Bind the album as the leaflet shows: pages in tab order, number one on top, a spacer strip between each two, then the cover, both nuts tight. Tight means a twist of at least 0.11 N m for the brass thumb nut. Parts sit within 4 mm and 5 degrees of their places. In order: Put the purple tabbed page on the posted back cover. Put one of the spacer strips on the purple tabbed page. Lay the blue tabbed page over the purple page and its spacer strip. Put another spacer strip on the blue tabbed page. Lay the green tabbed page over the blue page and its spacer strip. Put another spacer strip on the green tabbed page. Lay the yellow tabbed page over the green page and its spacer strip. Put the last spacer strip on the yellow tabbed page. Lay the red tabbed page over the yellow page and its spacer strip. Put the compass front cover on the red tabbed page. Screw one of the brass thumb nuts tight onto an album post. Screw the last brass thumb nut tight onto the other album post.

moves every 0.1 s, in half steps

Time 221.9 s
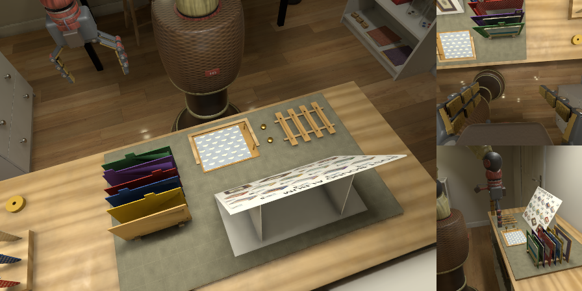C558 R415631391500600501404500473132e457503465

R502496502
B501496500
B505486500
R500498502 B509472500
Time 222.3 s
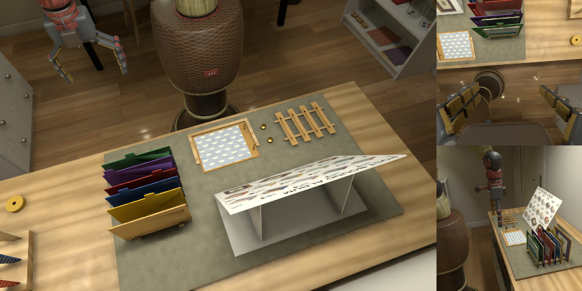C558 R413631389500600501404500473132e455503464

B514458500
B517447500
B519440500
B520438500
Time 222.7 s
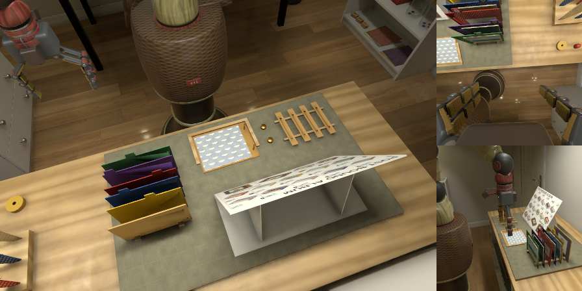C558 R394632376500600501404501473132e438503452

B519441500
B517447500
B513457500
B510470500
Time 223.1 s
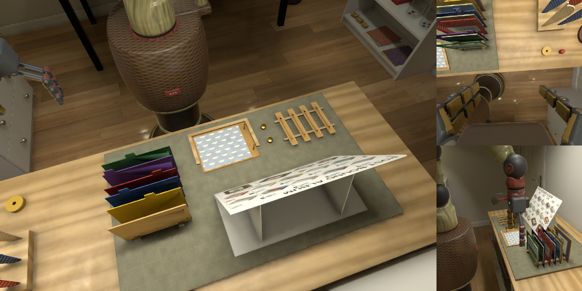C558 R376632365501600501404501473132e420503440

B505485500
hold
hold
hold
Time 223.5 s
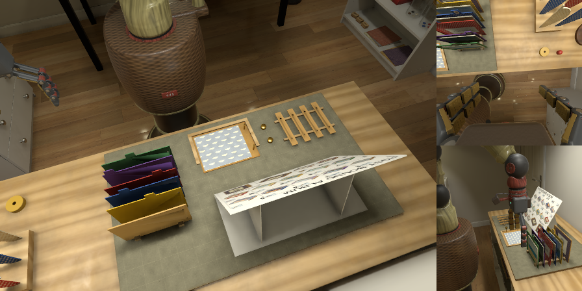C558 R376631364500600501404500473132e417502438

hold
hold
hold
hold
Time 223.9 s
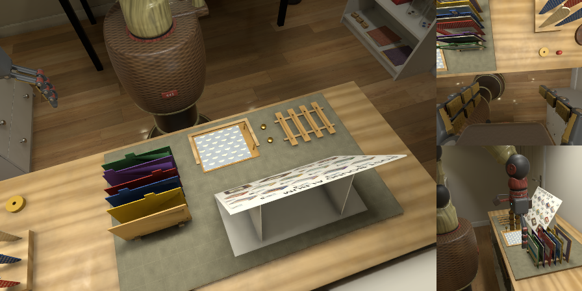C558 R374632363500600501404501473132e416503437

hold
R504498501498498500460
R505500497498492498460
R512504488495482493460
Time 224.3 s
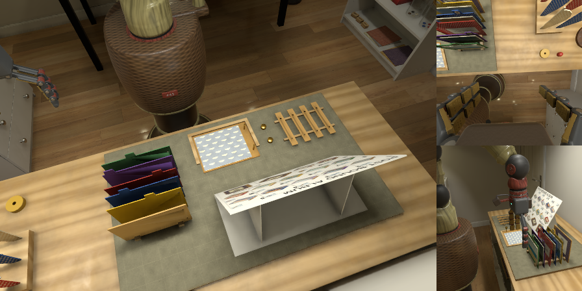C558 R375632363501600500405501469132e416503437

R519506483494474489500
R524510478492468485500
R526510476490466484460
R526510476490464484460
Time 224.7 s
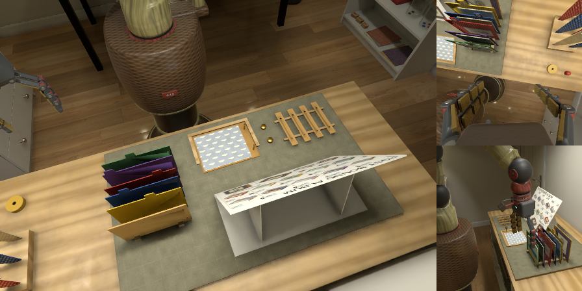C558 R380634358512599497414508449111e414505434

R526510476490464484460
R526510476490464484460
R526510476489466484460
R526510476489466482460
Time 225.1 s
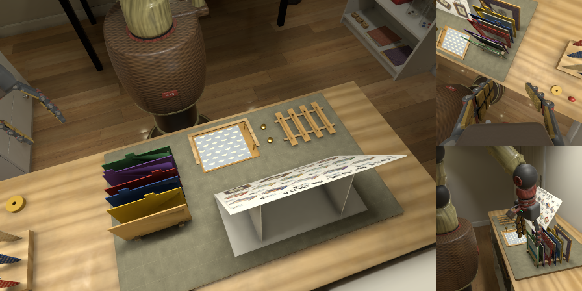C558 R385637352524597495431513429074e411508429

R526510476491464482460
R526510476490464484460
R526510476490464484460
R528510476490464484462
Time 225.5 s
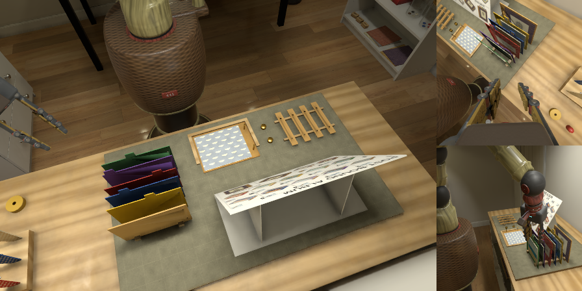C558 R390640347536593497453516413038e407512423

R528512476490464484500
R526512476489466484500
R526510478489466484500
R526508476490464484500
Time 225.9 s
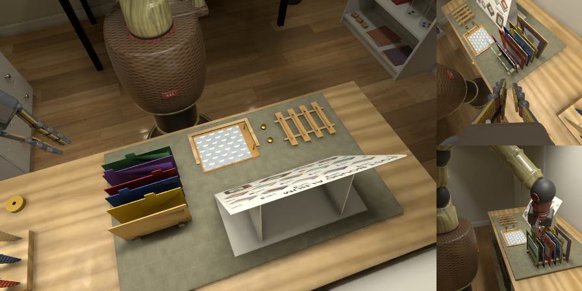C558 R395642342547588501477513404013e404518415

R528510476490464484500
R528512476491464482500
R526512476491464482500
R526516476490464484500
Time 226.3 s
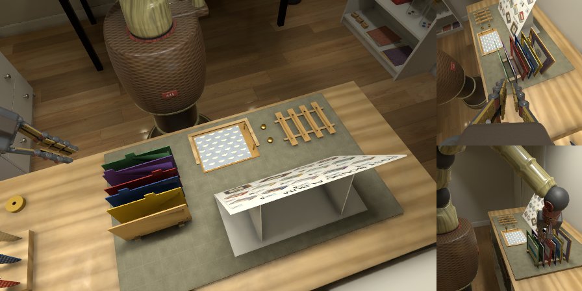C558 R400645336556583509504509400013e401525406

R529526474490466484500
R533542473490468484500
R533552473490470486500
R526544480493478491500
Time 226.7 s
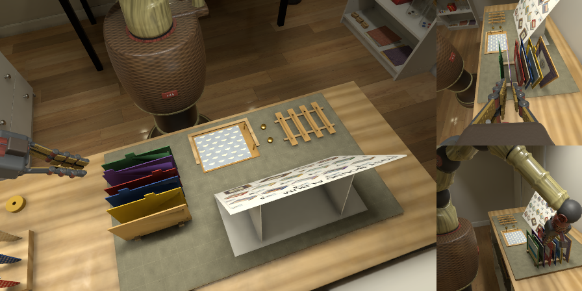C558 R406654330561577518526501404013e400536395

R516526489497488495500
hold
R501498504498500500500
hold
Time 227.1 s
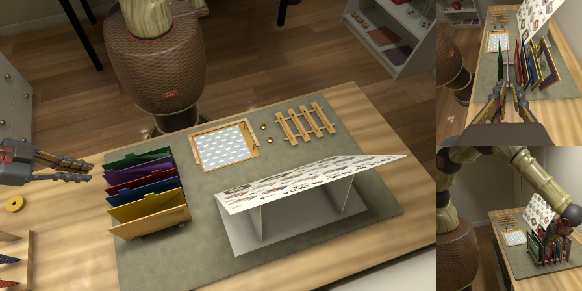C558 R407656329561577519530500404013e400540392

hold
R502498500
hold
hold
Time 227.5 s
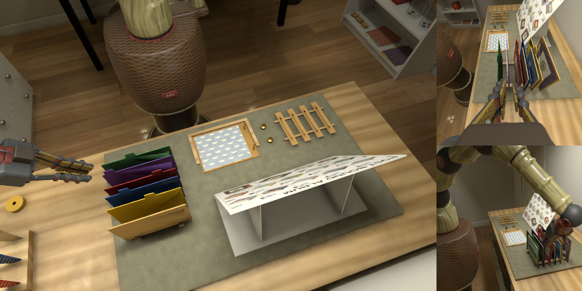C558 R407657329561577519529500404013e400540392

hold
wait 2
R501494504
hold
R501494504
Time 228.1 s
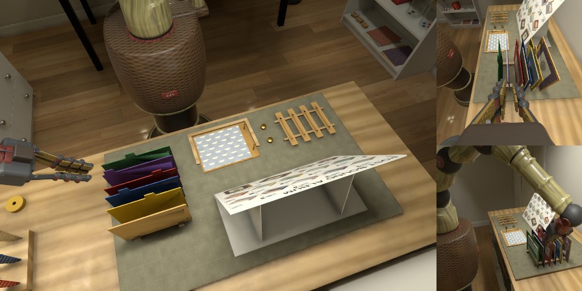C558 R407656329561577519529500404013e400540392

hold
R501496504
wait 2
R505498505
R509502506
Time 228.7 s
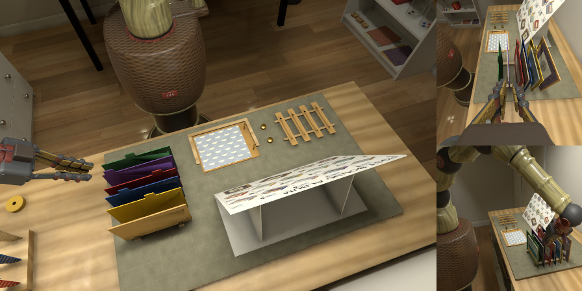C558 R408656330561577519529500404013e400539392

R519514509498498498500
R528524513
R540540517
R546548518500498500500
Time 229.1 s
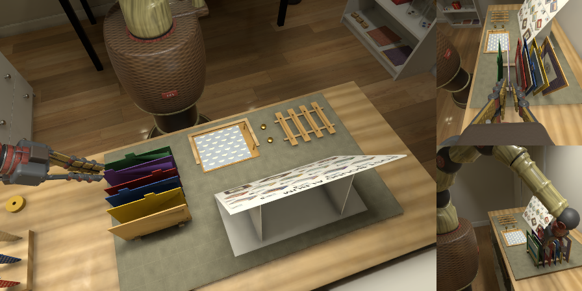C558 R413663332562576519530499405013e401541392

R546550518
R538542515500500500500
R529530511
R517516507
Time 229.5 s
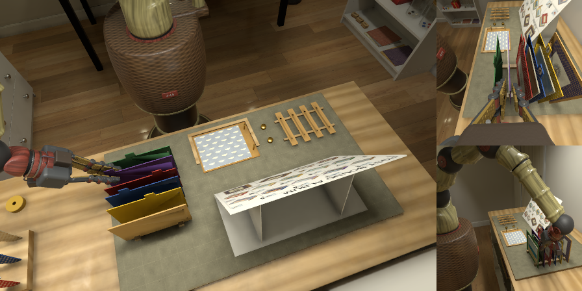C558 R420671334562576520531500405013e404544389

R507504505
hold
hold
R502498502500500500486
hold
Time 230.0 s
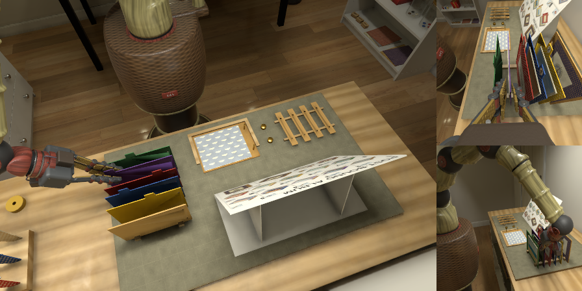C558 R421672334562576520531500405013e404544389

hold
hold
hold
hold
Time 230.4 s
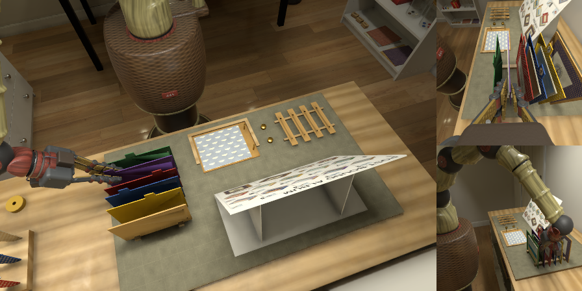C558 R421672334562576520531500405007e404544389

hold
hold
hold
hold
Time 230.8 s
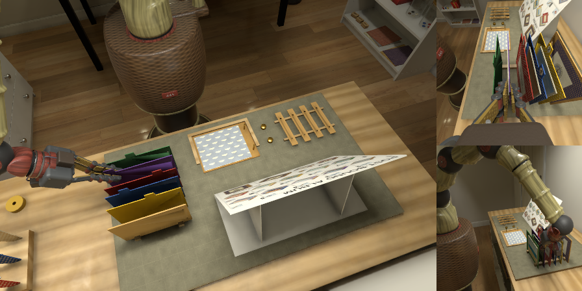C558 R421672334562576520531500405004e404544389

hold
hold
R501490504
R501482504
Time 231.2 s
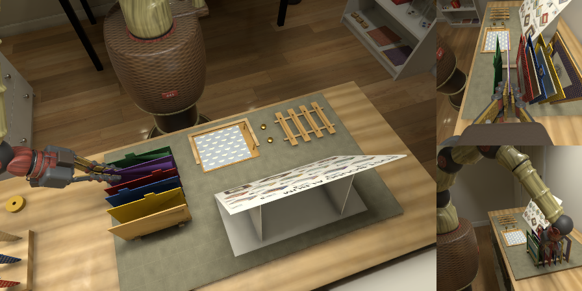C558 R421671334562576519531499405003e404544389

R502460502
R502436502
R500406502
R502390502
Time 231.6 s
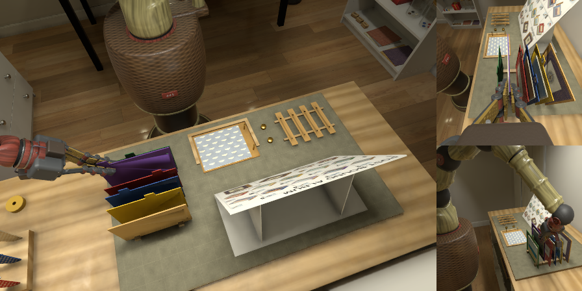C558 R421658334562576519530499405003e406537393

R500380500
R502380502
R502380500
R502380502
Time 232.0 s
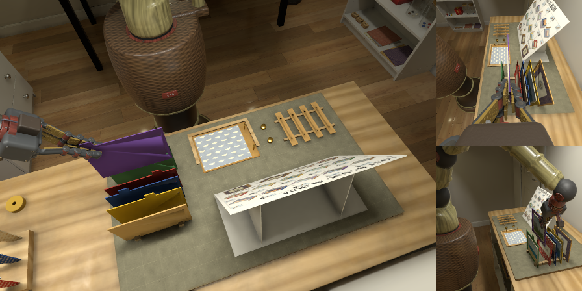C558 R421635334561577519530499405003e409526402

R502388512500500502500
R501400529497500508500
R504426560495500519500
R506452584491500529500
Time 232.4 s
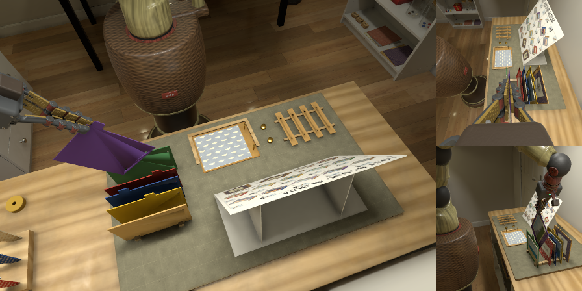C558 R421618342555582517530499405001e414514415

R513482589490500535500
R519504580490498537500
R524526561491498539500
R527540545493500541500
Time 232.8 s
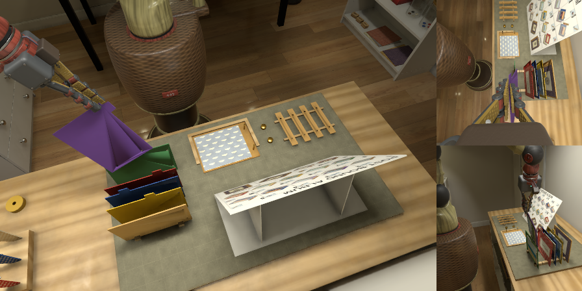C558 R425620356532594508531498405002e425503435

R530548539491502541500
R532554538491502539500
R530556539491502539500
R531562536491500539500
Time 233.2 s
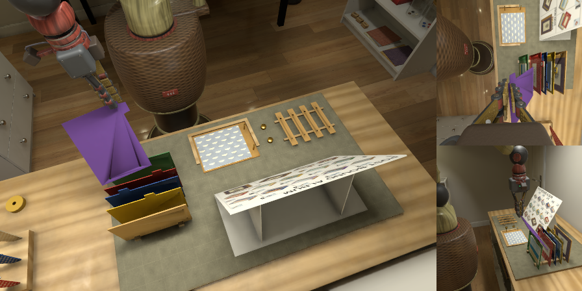C558 R430628365505600501530499405004e433500447

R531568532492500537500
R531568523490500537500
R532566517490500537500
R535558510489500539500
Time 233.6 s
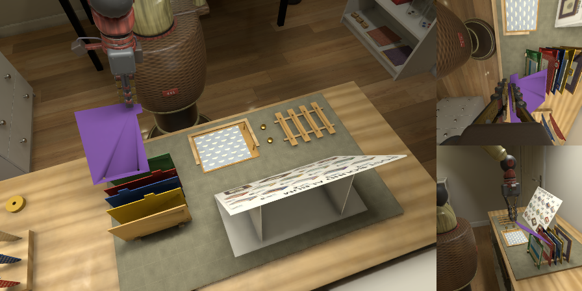C558 R436638373478597494530500404006e438501451

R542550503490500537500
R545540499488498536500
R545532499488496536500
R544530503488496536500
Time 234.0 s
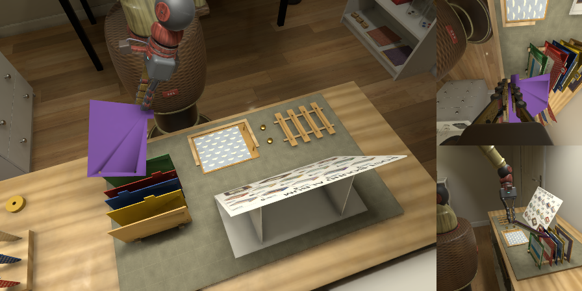C558 R445644375451586486528500404005e447505446

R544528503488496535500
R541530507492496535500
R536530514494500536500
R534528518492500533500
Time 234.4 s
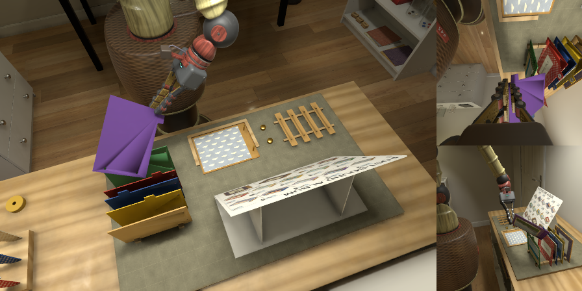C558 R454650376432570479529499404003e462514437

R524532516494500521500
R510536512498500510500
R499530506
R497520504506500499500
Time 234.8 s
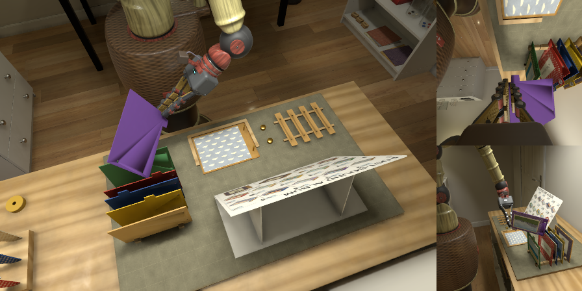C558 R456656378427564476530499405000e472521432

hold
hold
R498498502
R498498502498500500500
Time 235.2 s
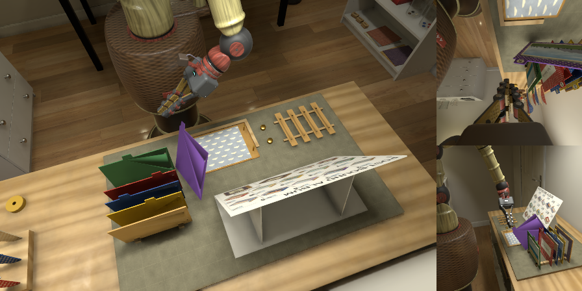C558 R456657378427564478530500404000e472522431

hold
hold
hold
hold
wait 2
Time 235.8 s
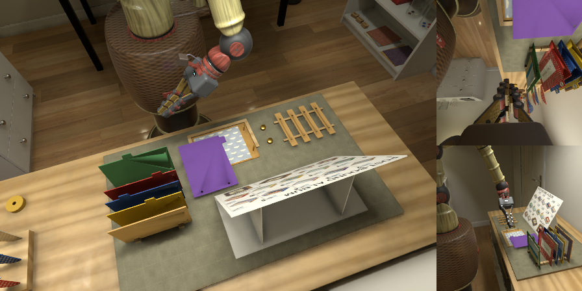C558 R456657378427564477530500404000e472522431

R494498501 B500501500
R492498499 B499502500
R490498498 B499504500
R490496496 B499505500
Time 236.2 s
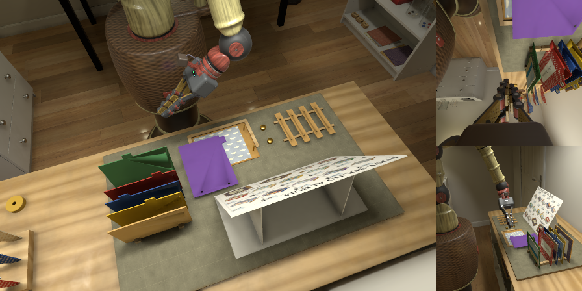C558 R456657378427564477530500404000e473522432

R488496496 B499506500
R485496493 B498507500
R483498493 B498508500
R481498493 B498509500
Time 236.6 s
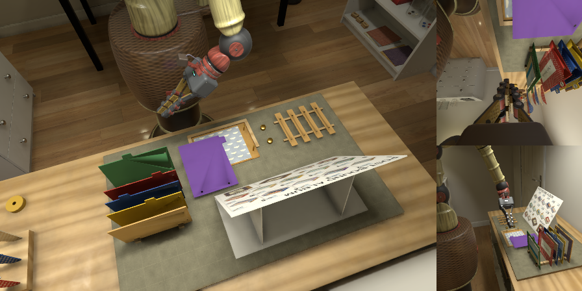C558 R456657378427564477529500404000e474521432

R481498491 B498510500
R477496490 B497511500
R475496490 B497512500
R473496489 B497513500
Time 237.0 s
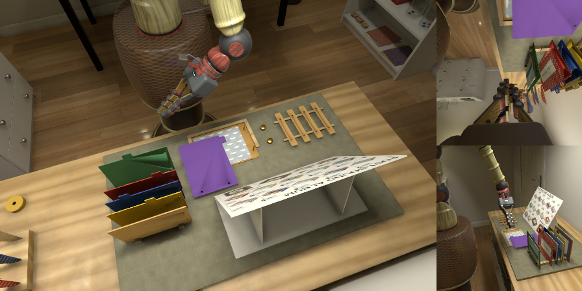C558 R456657377427564477529500404000e476521433

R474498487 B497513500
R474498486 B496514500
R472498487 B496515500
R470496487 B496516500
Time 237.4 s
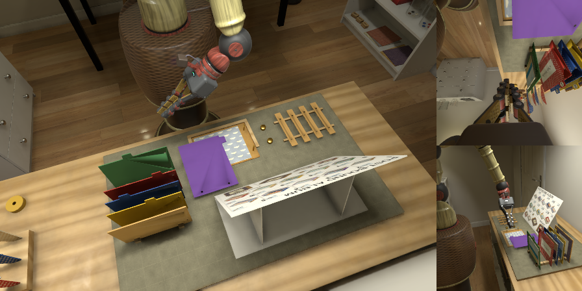C558 R456657377427564477530500404000e478521435

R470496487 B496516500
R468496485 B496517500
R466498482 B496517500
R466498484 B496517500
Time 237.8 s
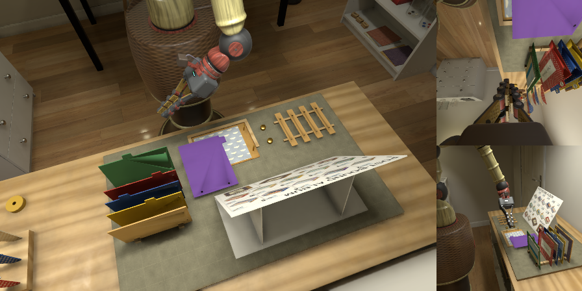C558 R456657377427564477529500404000e481521436

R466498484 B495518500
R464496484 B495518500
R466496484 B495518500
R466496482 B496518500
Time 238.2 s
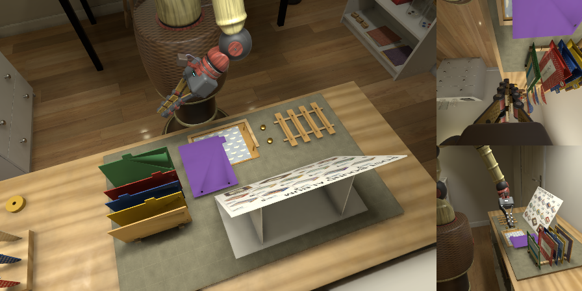C558 R456657378427564477529500404000e484521438

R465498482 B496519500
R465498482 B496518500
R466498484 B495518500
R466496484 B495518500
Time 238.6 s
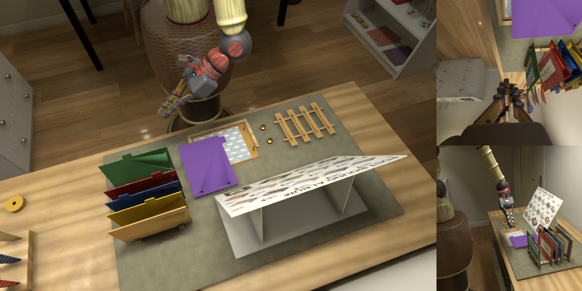C558 R456657377427564477529500404000e487521440

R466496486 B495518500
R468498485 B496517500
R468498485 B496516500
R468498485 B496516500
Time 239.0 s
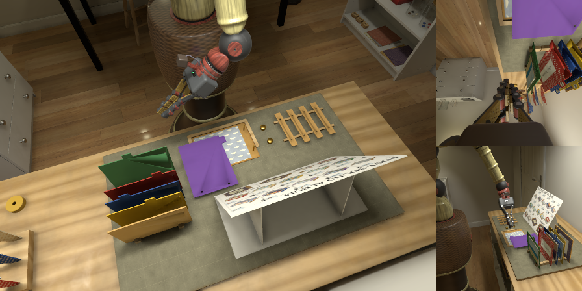C558 R456657377427564477529500404000e490522442

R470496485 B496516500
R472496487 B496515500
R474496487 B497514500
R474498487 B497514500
